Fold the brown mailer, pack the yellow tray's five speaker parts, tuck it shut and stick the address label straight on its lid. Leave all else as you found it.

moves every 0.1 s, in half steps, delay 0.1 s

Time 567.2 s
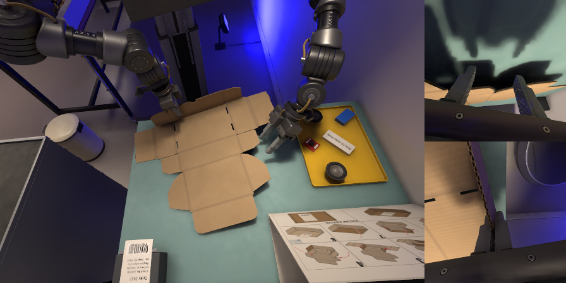C560 R457655368517598501478503598003e396555349 L532658332449580469517473405058e577578412

hold
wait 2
R498500501 L502500499
L503500500
hold
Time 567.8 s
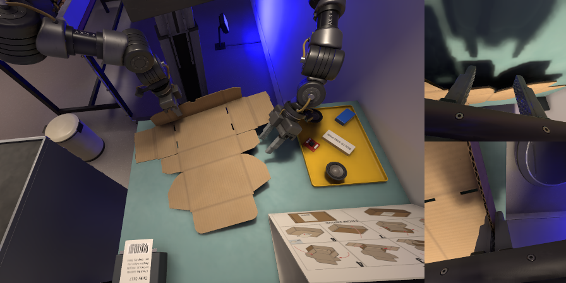C560 R457655368518598501478503597003e396555349 L533658331449580468517473405058e577578412

hold
hold
L485500496
R501502502 L472500495
R501506502501500504500 L474494494497500507500
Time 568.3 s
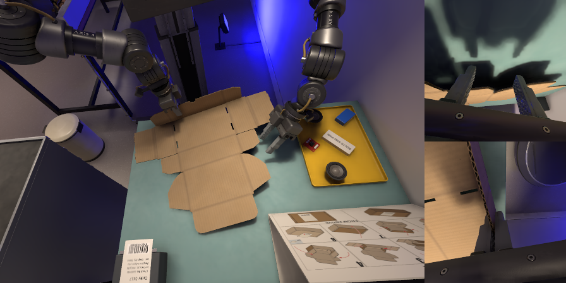C560 R457655368518598501478503597003e396555349 L531658331449580468517473405058e576578411

R503510500500500510500 L486490498497498510500
R507516503497500517500 L493492497497496510500
R510518503497500520500 L489498498498496504500
R507518503496500518500 L482502496499494498500
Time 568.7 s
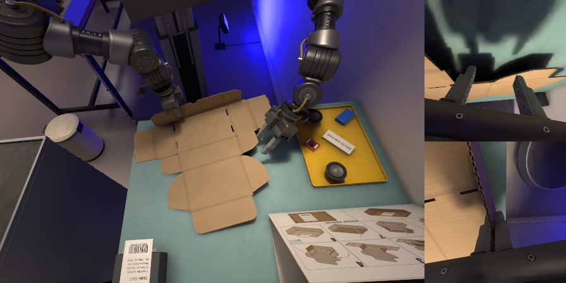C560 R458658368510599500478502598003e405555349 L528657330445577466520473406058e577580412

R503514500497500517500 L472498495501494494500
R501508502 L458486496504492485500
L446474497506492474500e467458464
R500502500500498503500 L434474493509490467500
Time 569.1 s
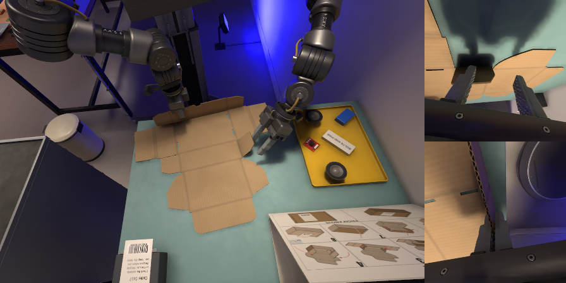C560 R459660369502600498478502598003e411556350 L522656330452580465522472406058e574577409

L430484488509490467500
L434506486509490467500
L440522484507490468500
L449538487508490470500
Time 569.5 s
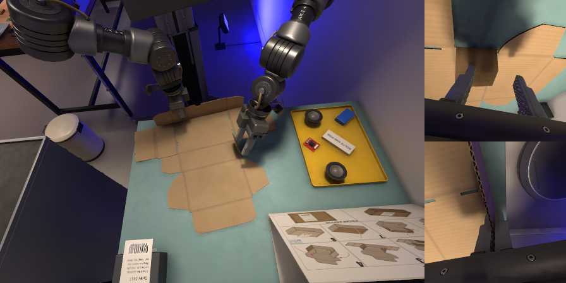C560 R459660369502600498478503598003e412556350 L509654328473591467522472406058e557571398

L460544489508492473500
L474542494507494478500
L486534498504496485500
L494520499501498492500
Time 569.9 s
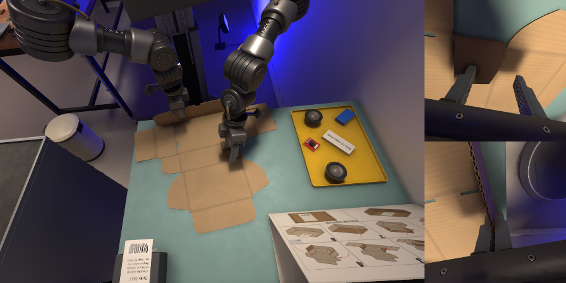C560 R459660369501600498478503598003e412556350 L502662326490595470522473406058e541574393

L500506500
L499478508
L499450520
L499418537500500500500e542438504
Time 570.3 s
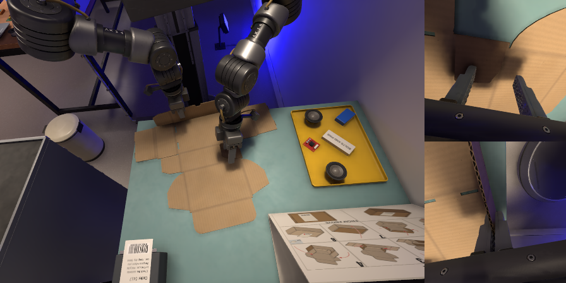C560 R459660369501600498478503598003e412556350 L501661327493595471522473406058e542571393

L502408558504498499500
L505428590509498499500
L510464618515500497500
L516490633519500496500
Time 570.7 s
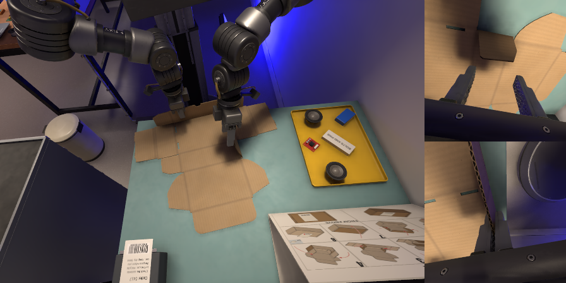C560 R459660369501600497478503597003e412556350 L502646337493596472522474406058e550562394

L516494633519500496500
Re504500502 L514496634521498495500e532460514
L513498636521498495500e517440510
L515498639521498495500e518446512
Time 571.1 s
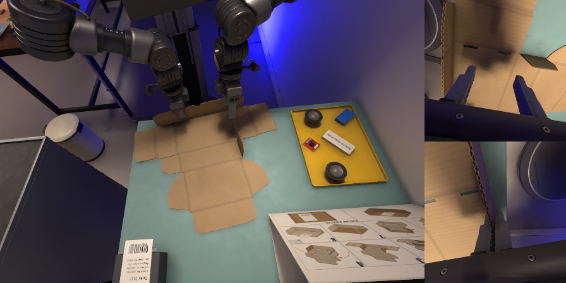C560 R459660369501600497478503597003e412555350 L505645366497599485522486404058e560555399

L514500634519500496500e515464511
L515516622519500496500e506480505
L514536606518500497500e503504500
L509562567513498498500
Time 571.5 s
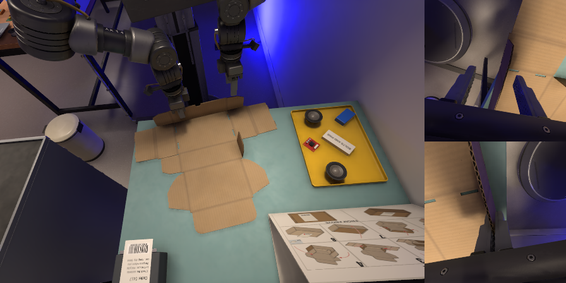C560 R459660369501600497478503597003e412555350 L508646391500600496522496403058e562551400

L505572524
L514558482
L524534458
L523514447
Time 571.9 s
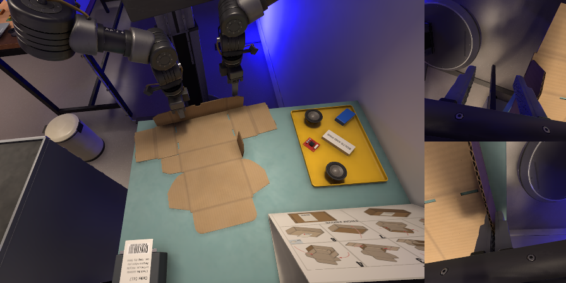C560 R459660369501600497478503597003e412555350 L510658394500600500523500403058e563560400

L512508448
L497506443
L484506443
L467506447
